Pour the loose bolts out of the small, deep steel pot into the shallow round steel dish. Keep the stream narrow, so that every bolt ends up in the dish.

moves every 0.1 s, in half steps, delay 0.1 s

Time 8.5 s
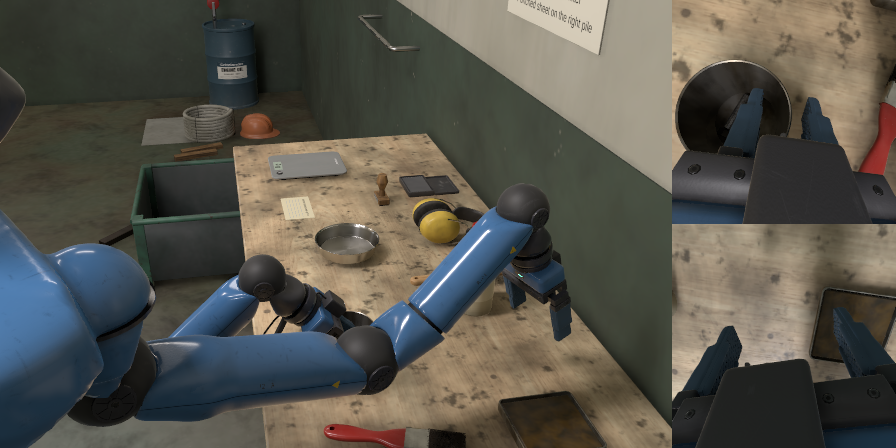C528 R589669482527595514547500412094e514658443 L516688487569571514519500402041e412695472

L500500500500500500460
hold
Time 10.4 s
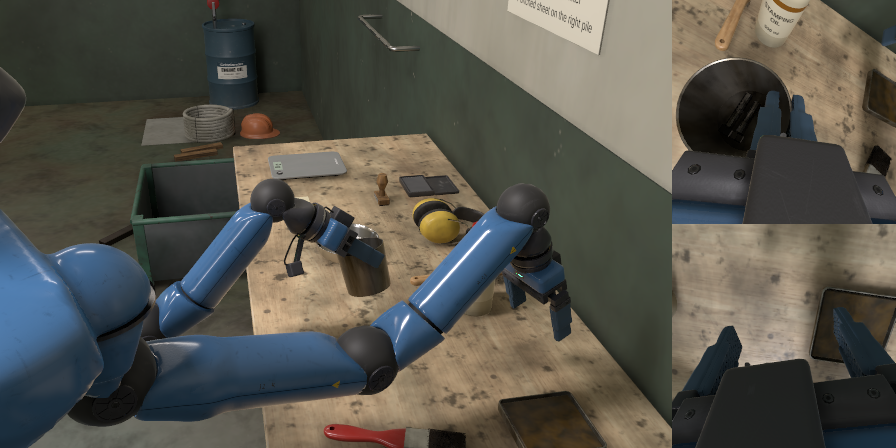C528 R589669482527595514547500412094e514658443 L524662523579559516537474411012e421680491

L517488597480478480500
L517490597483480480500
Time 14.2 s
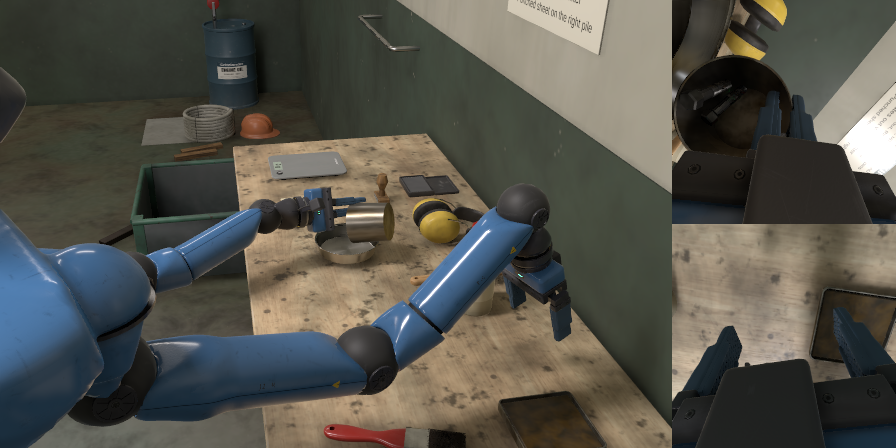C528 R589669482527595514547500412094e514658443 L520673598593506537489410541012e408672521

L489502508482498486500
L489504508479500486500
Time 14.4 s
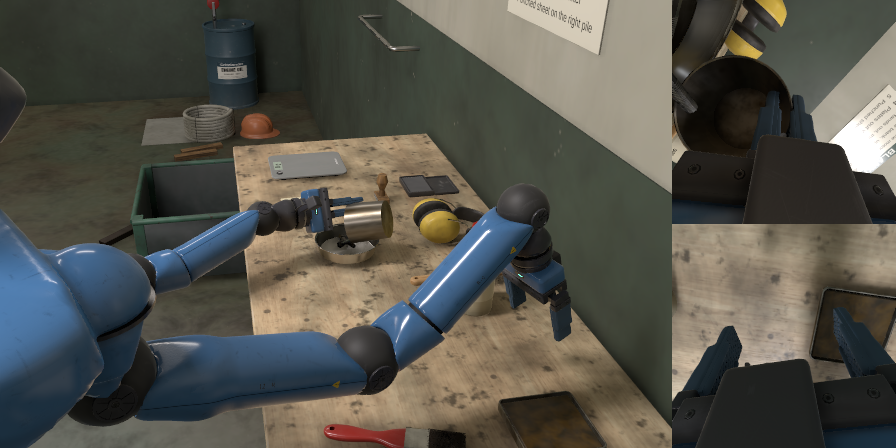C528 R589669482527595514547500412094e514658443 L519673599593504537485413547012e407673521

L486506508477500482500
L484508509476500481500
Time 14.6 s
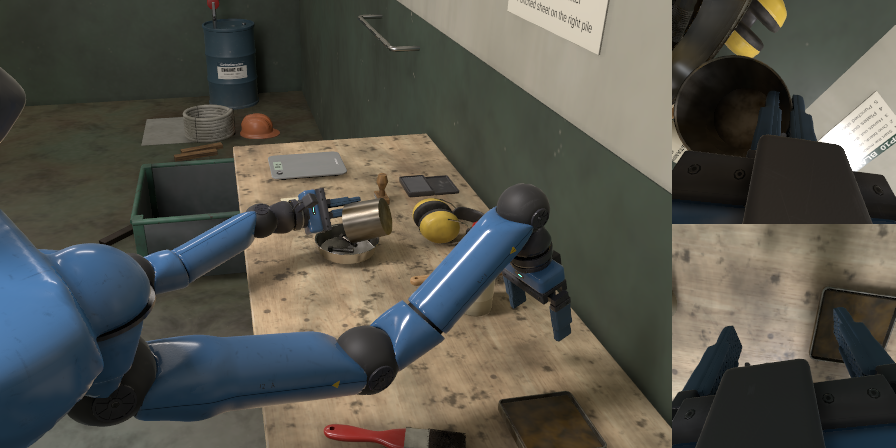C528 R589669482527595514547500412094e514658443 L517673600593501537479419554012e406673521

L487508510479500486500
L490502507484500489500
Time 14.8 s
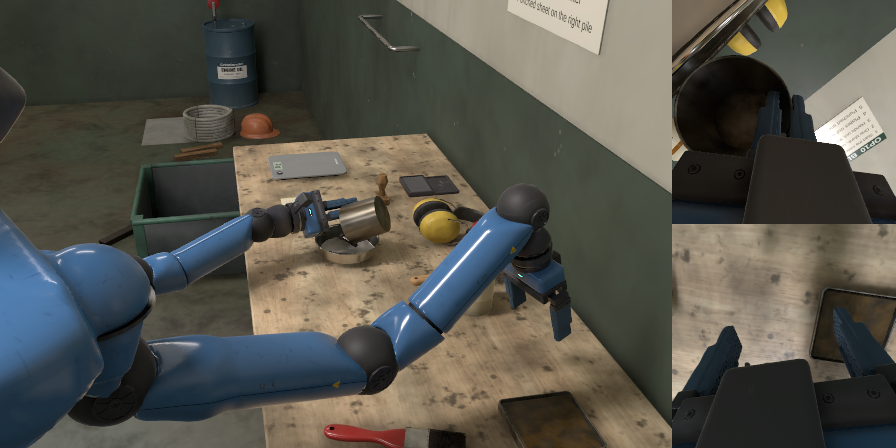C528 R589669482527595514547500412094e514658443 L516675601593498537474426561011e405674522

hold
hold
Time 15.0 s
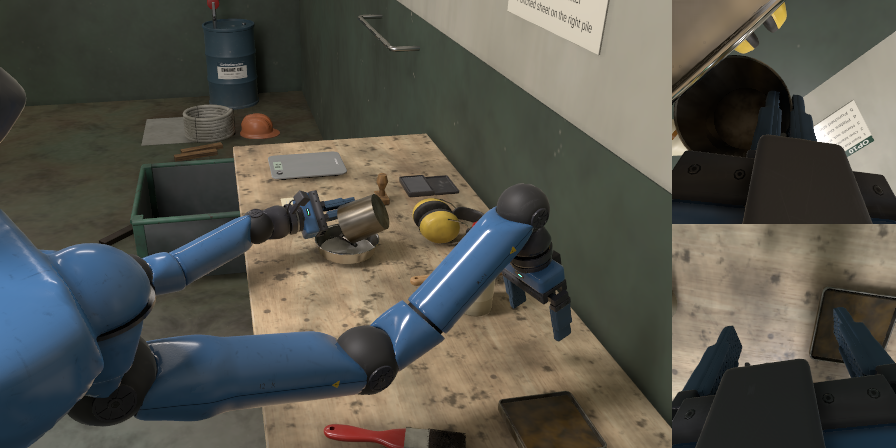C528 R589669483527595514547500412094e514658443 L515675602593497537471430565011e405674522

L500498497499500498500
hold
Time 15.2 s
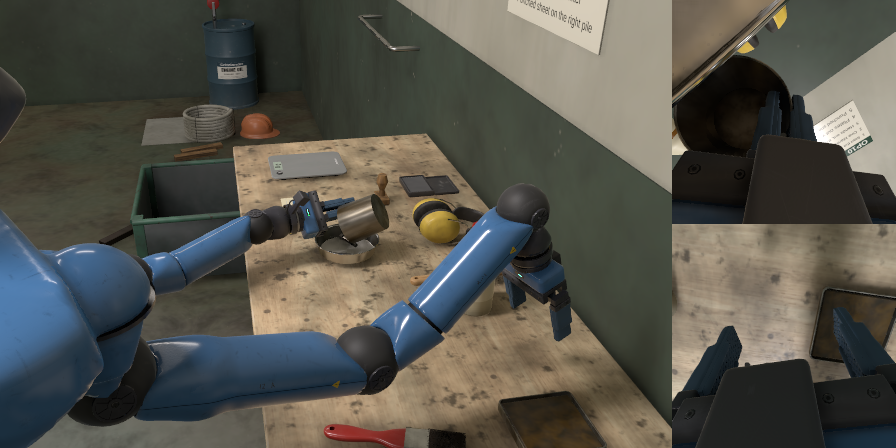C528 R589669482527595514547500412094e514658443 L515675601593497537471430565011e405674522

hold
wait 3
L499496498
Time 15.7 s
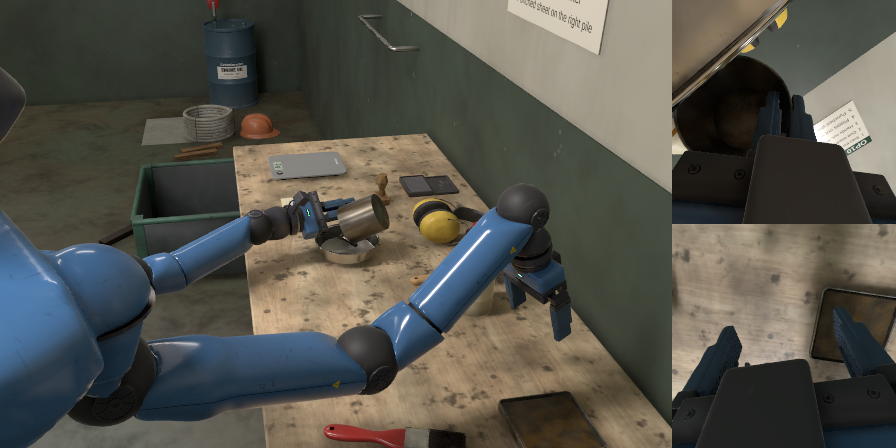C528 R589669482527595514547500412094e514658443 L515675601593497537471430565011e405674522

hold
hold
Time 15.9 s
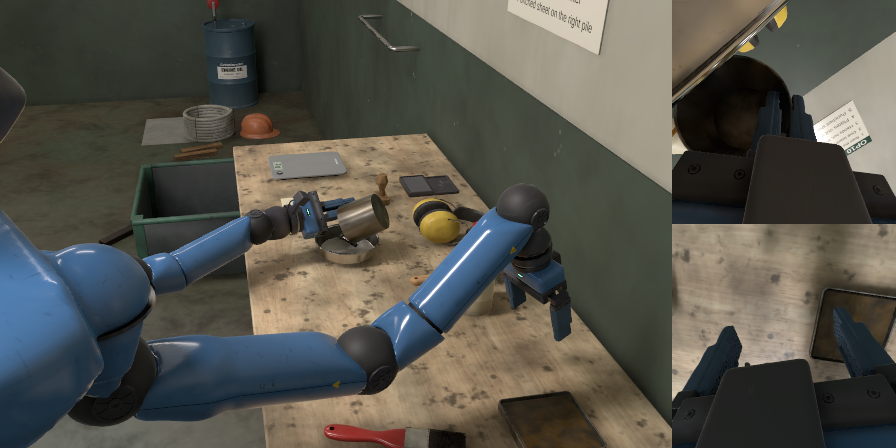C528 R589669482527595514547500412094e514658443 L515675601593497537471430565011e405674522

L500486490507504502500
L500474480515508506500
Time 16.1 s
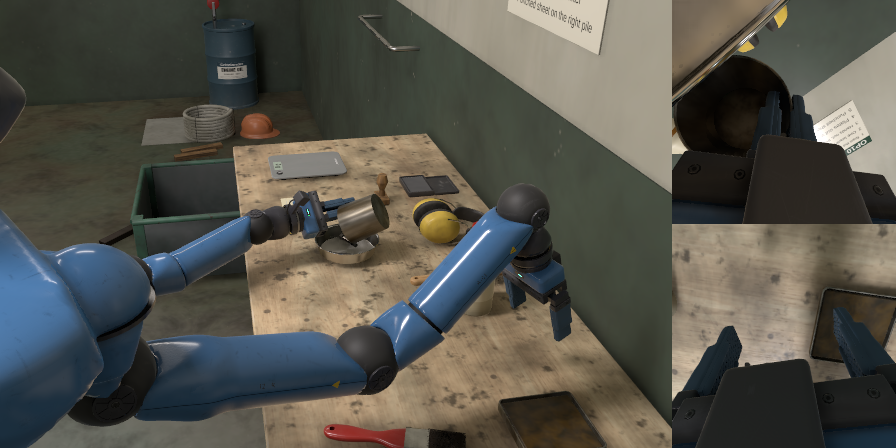C528 R589669482527595514547500412094e514658443 L515675601593497537472430565011e405674522

L500468467523510510500
L501468454527512512500
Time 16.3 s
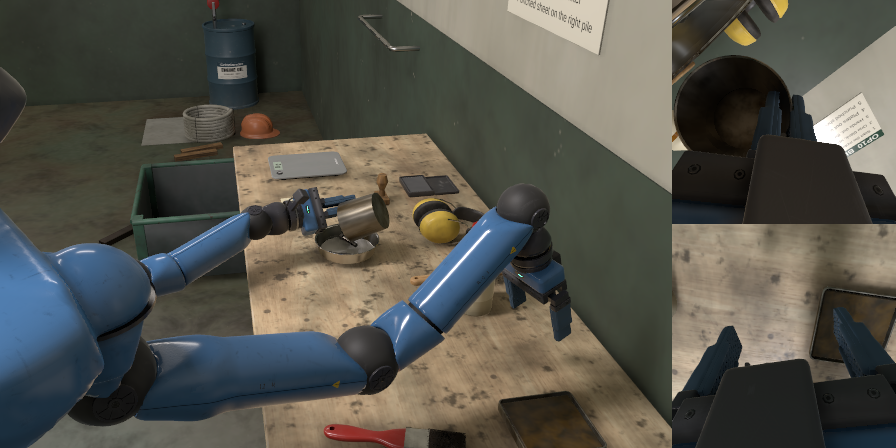C528 R589669483527595514547500412094e514658443 L515671598594497533476424561011e404675521

L502470449530514513500
L501474447530514513500
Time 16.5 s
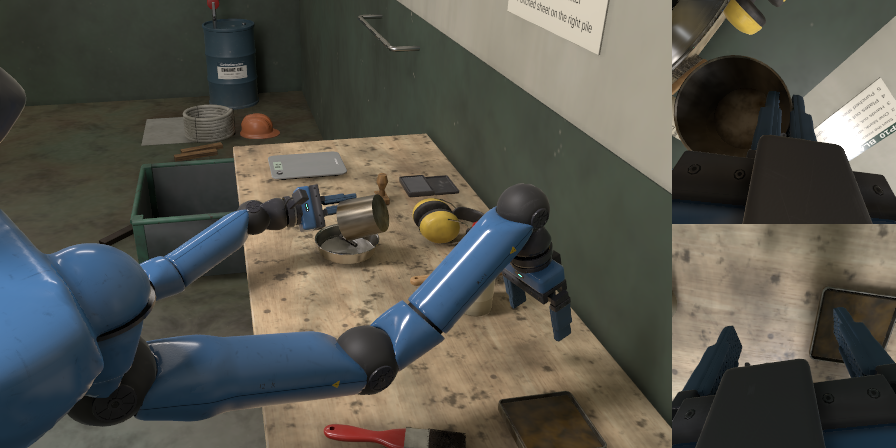C528 R589669482527595514547500412094e514658443 L516668593596499529483417553011e404678520

L501476447530514513500
L502480446530514513500
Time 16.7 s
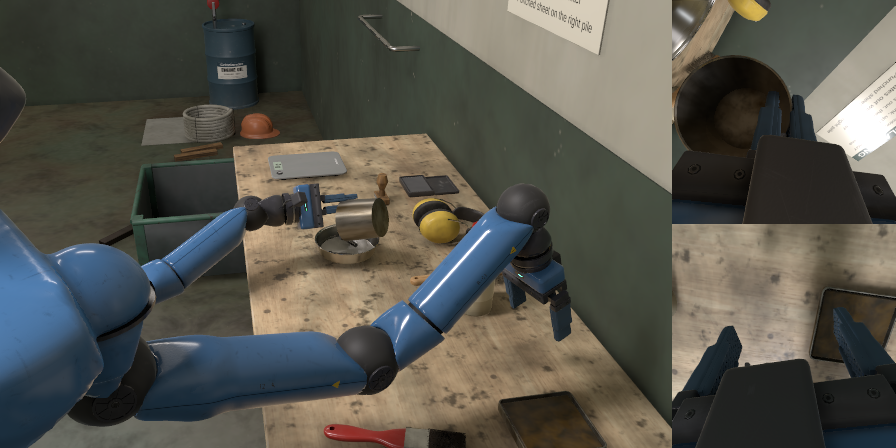C528 R589669482527595514547500412094e514658443 L516666587597502524491410543011e403680518

L501482444528516514500
L501482442528516514500
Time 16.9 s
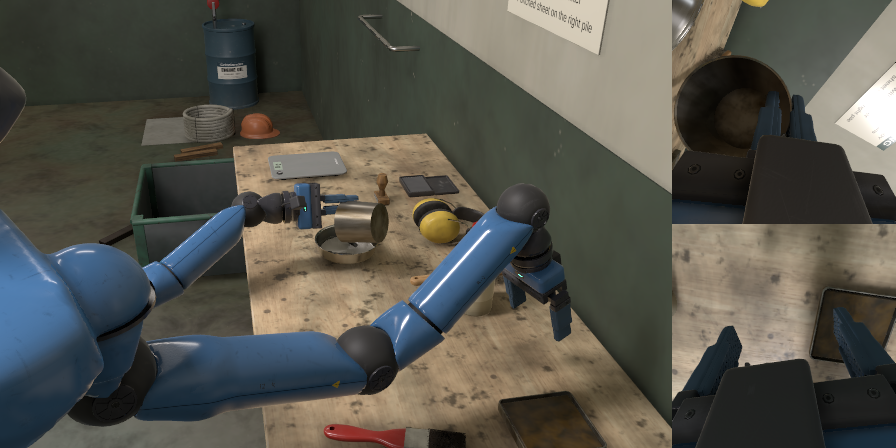C528 R589669482527595514547500412094e514658443 L516664581598505519498406533011e403682517

L501484442530514513500
L501488442530514513500
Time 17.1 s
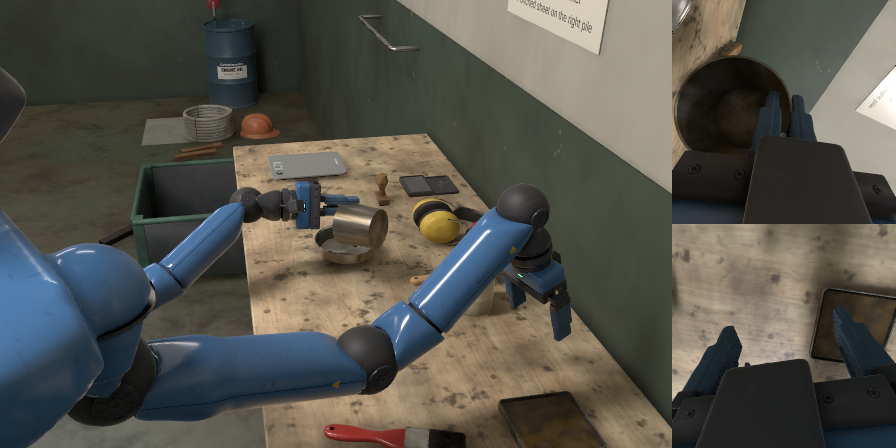C528 R589669482527595514547500412094e514658443 L516662575599509514505403522011e403683515

L503488440530514513500
L503488440530514513500
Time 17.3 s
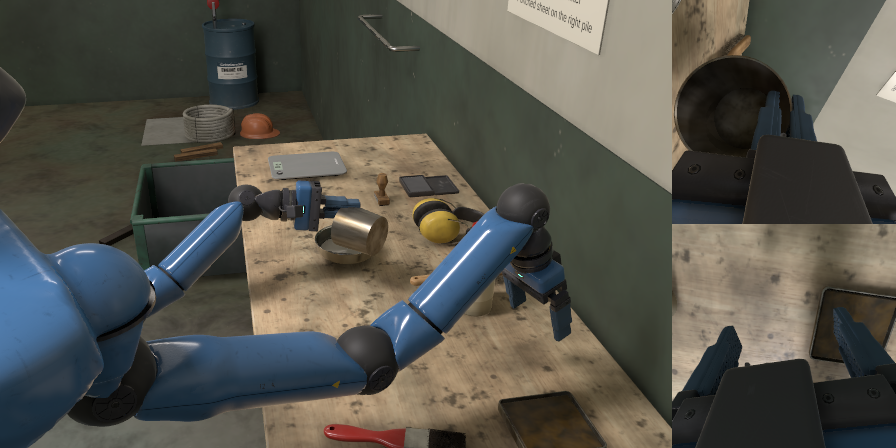C528 R589669482527595514547500412094e514658443 L516661568599513510512401511011e404684514

L500490440528514514500
L501492437528514514500
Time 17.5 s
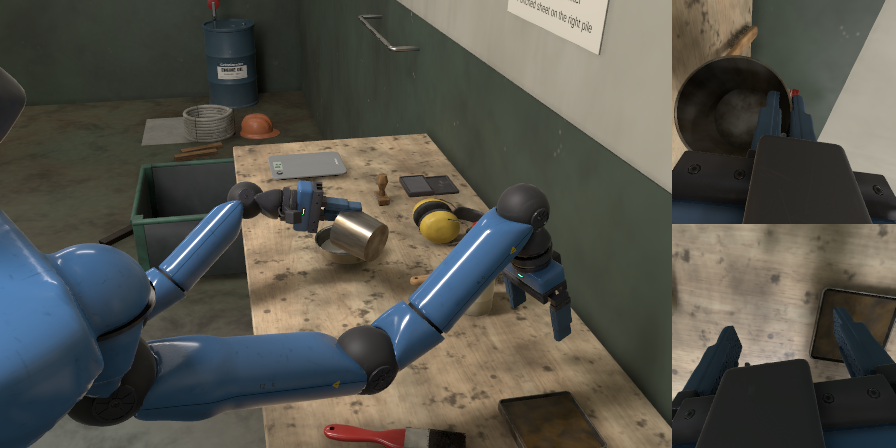C528 R589669482527595514547500412094e514658443 L517660562598517506517402499011e404685512

L502494439531516514500
L502494439531516514500
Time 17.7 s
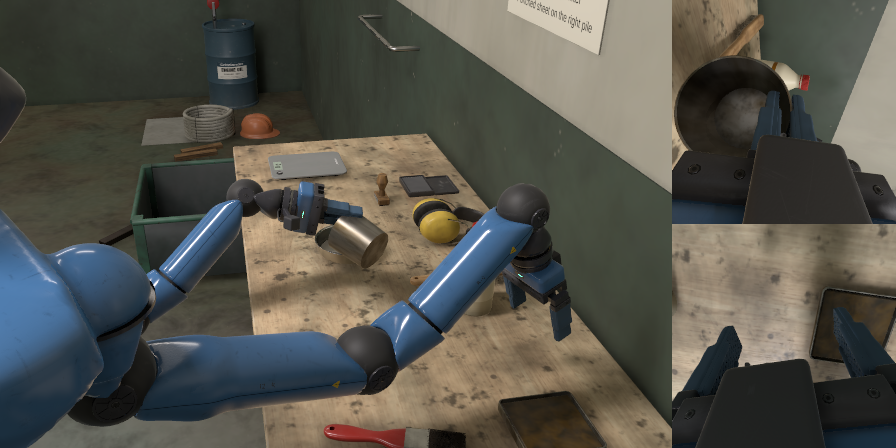C528 R589669482527595514547500412094e514658443 L517659555597522503523404486011e405686510

L501494437528514514500
L502498436528514514500
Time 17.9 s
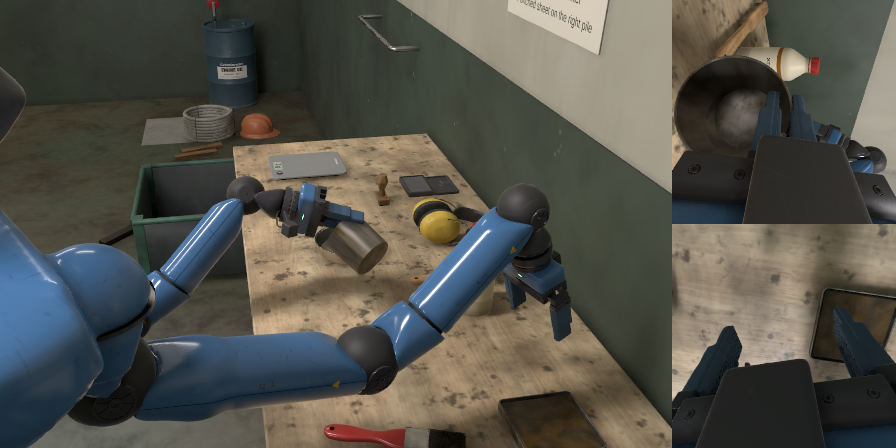C528 R589669482527595514547500412094e514658443 L517659548596528501527407474011e407686508

L501500437530514513500
L499500436530514513500
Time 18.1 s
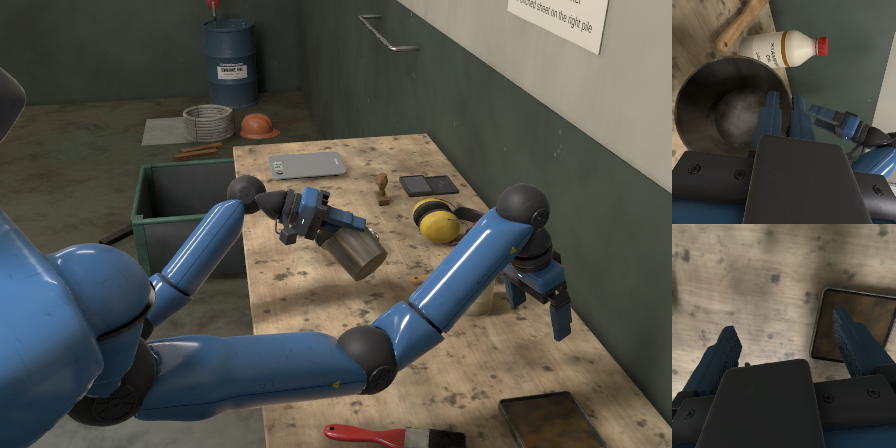C528 R589669482527595514547500412094e514658443 L518659541594533499530413462011e408686506

L499502436528514514500
L501504437528514514500
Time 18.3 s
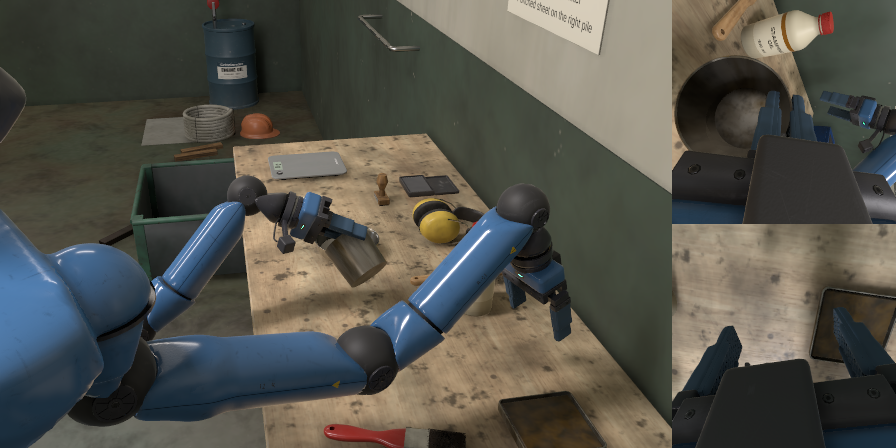C528 R589669482527595514547500412094e514658443 L518659534592538498533419451011e410686503

L498506437531514514500
L498508437531514514500
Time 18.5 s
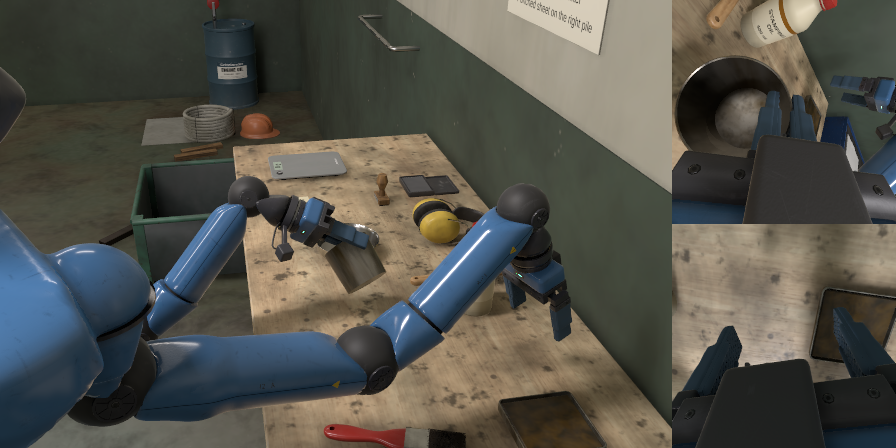C528 R589669482527595514547500412094e514658443 L518660527590544498534427440011e412686500

L498508437528514514500
L498510437528514514500
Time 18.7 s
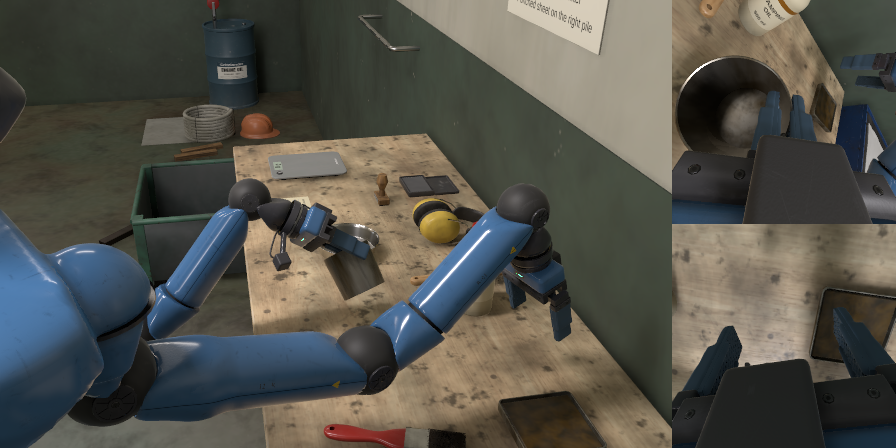C528 R589669482527595514547500412094e514658443 L518661520587549499535437430011e413687496

L496514438529514516500
L496518438529514516500
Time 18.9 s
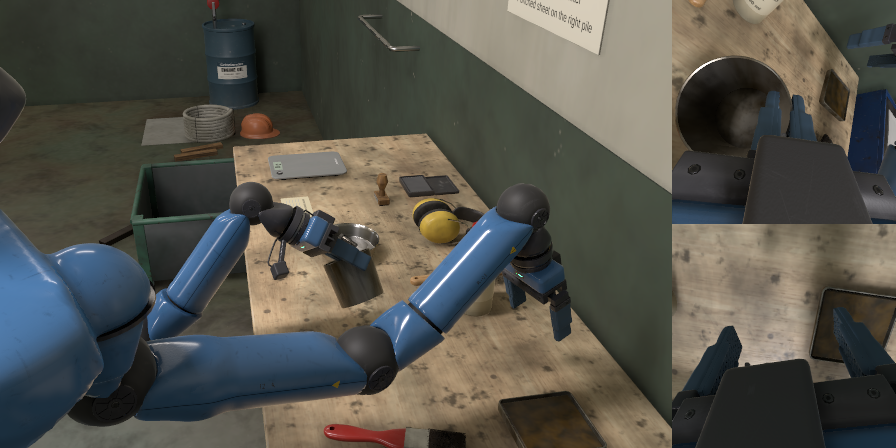C528 R589669482527595514547500412094e514658443 L517662513584554500534447422011e415687492

L496518438530514513500
L495522439530514513500
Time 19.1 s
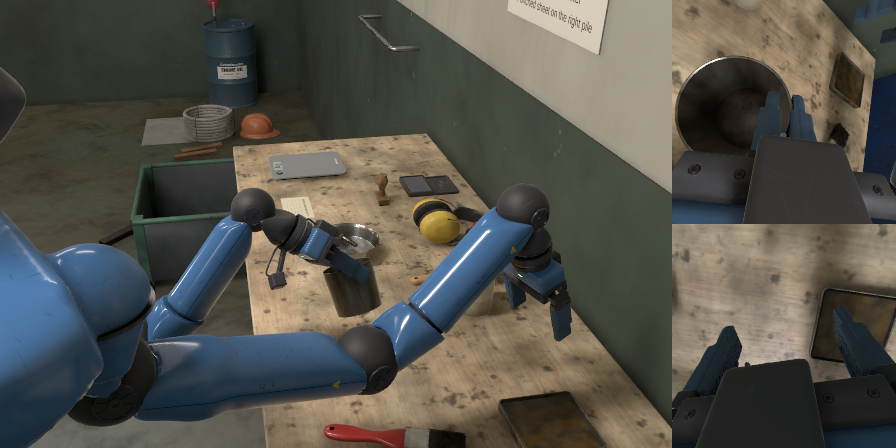C528 R589669482527595514547500412094e514658443 L517664506581559502532458415011e416687488

L494528442528514514500
L494532445529514516500
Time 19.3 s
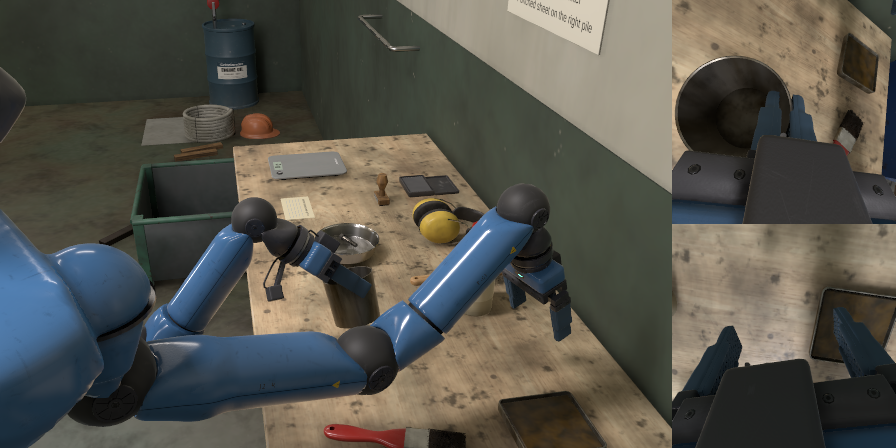C528 R589669482527595514547500412094e514658443 L517667499578563504529470409011e417688484

L495540449531514514500
L495546454530514513500
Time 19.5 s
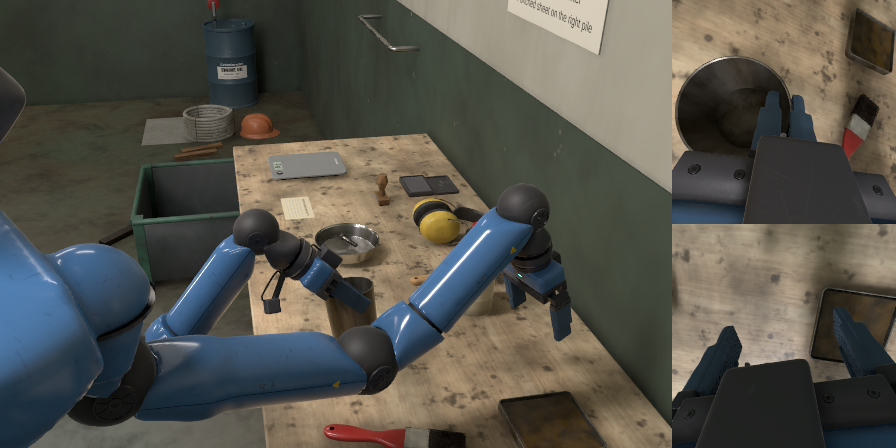C528 R589669482527595514547500412094e514658443 L516671493574567508526482405011e417689479

L495552466524512512500
L497550480516508508500
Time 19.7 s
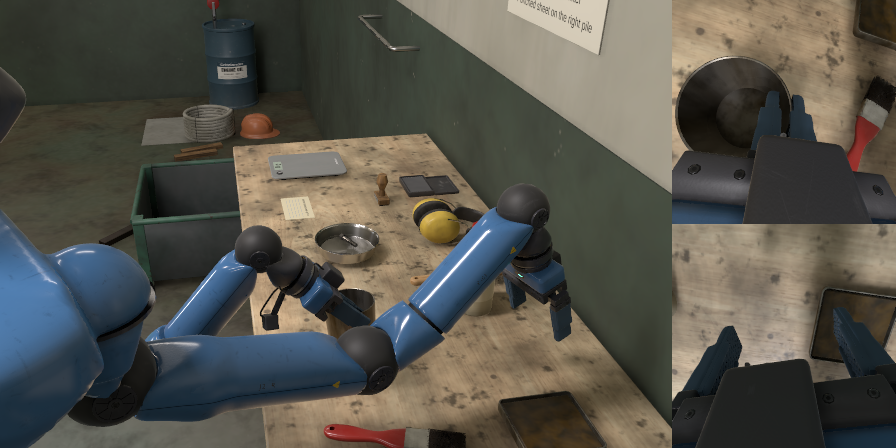C528 R589669482527595514547500412094e514658443 L516677489571569511521494402011e417690475

L497544490508504504500
L498532497
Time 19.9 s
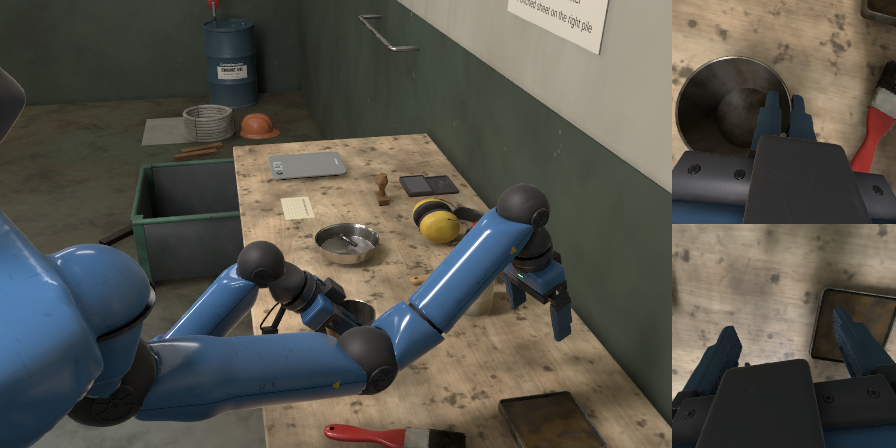C528 R589669482527595514547500412094e514658443 L516683487570571513519499402011e415693472

L499520498
L499512498
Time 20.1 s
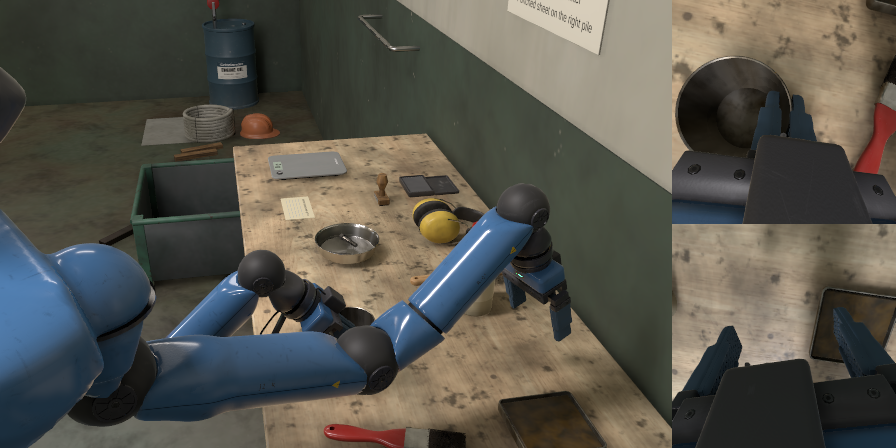C528 R589669482527595514547500412094e514658443 L515686487569571513519500402011e413694472

L499506498
hold
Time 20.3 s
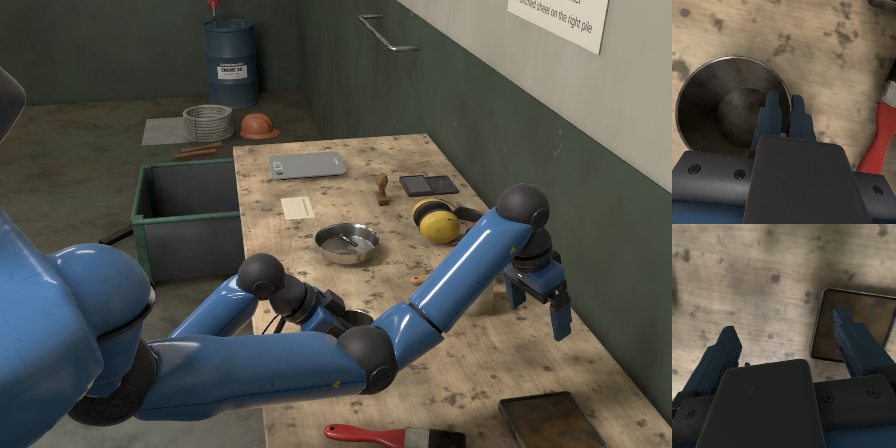C528 R589669482527595514547500412094e514658443 L515687487569571513519500402011e413695472

hold
L500500500500500500521
hold
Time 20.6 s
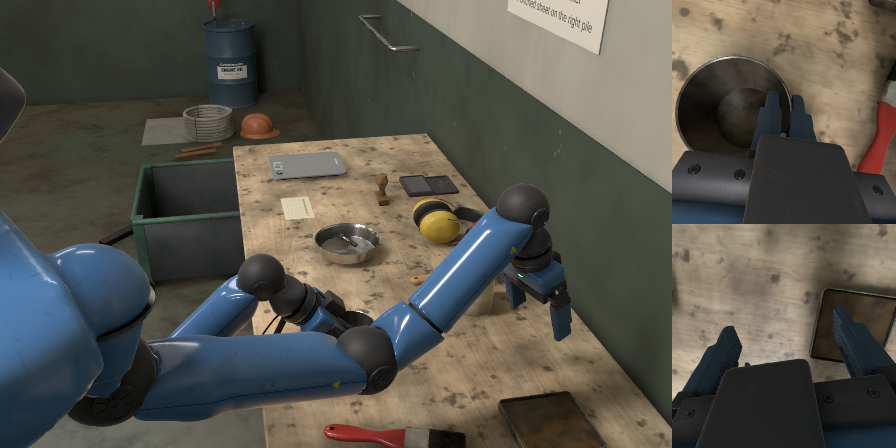C528 R589669482527595514547500412094e514658443 L515687486569571513519500402011e412695472

hold
hold
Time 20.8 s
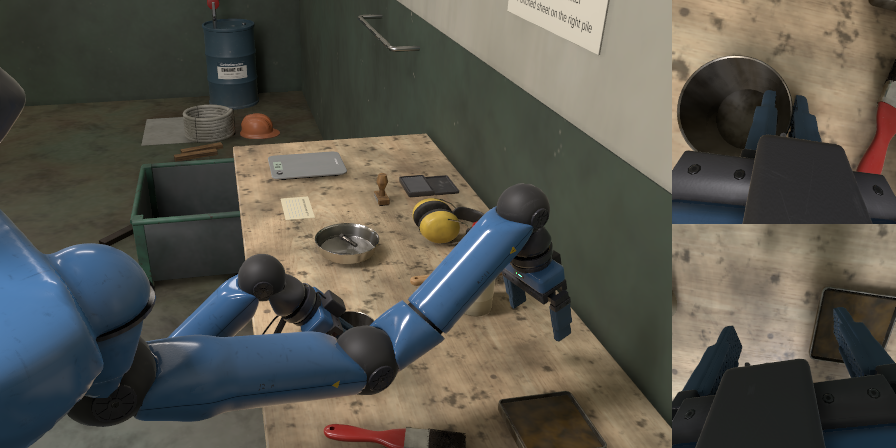C528 R589669482527595514547500412094e514658443 L515687486569571513519500402025e412695472

hold
hold
L494492499500500500520
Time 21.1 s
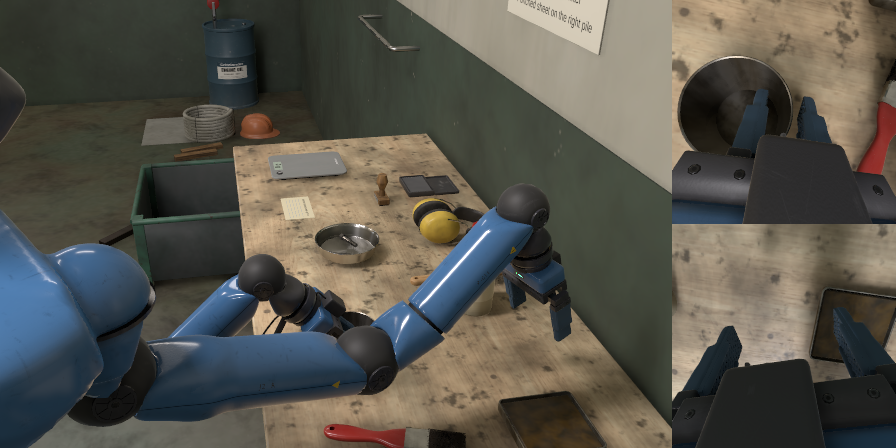C528 R589669482527595514547500412094e514658443 L516687487569571513519500402032e412695472

L489478498
L476458495
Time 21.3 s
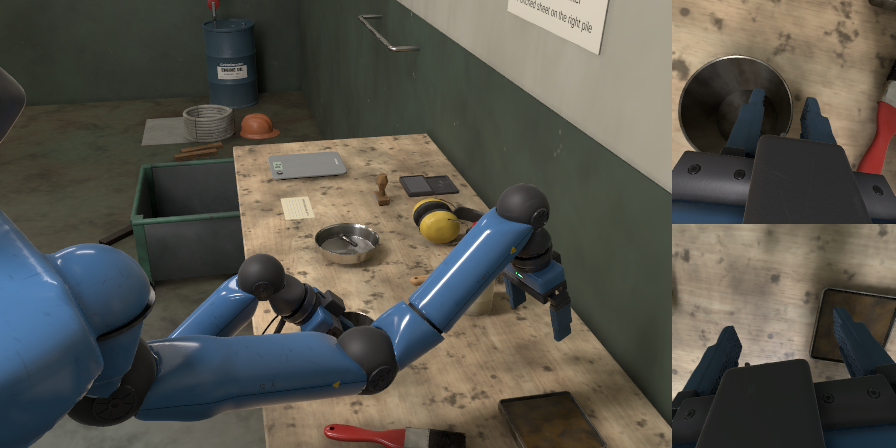C528 R589669482527595514547500412094e514658443 L515687486569571513519500402046e412695472

L461438492
L451426491500500500540
